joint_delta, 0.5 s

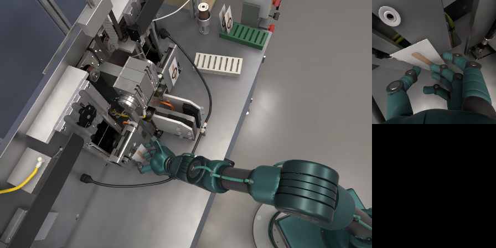R joints -50 36 102 5 -8 121, 533 561 53, 56 53 -64, 41 -84 -34, 22, tips 0 -40 145, 35 26 147, 12 -1 140, -12 1 141, -35 -17 119. Camera 227 425 1035, 35 -4 -94, -37 -92 -10

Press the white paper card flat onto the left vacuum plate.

R500500499501501501509t500492498i500500500m500500500r500500500l500500500
